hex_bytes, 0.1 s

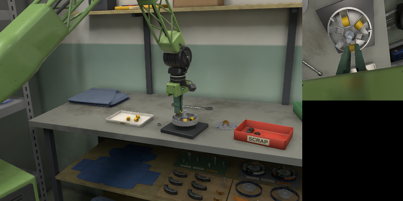R 98 440 1219, 0 100 0, -58 0 -82, 13. Base. Camera 511, -1 30 96, 100 4 0

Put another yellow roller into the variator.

800800827800800800FFF800800800
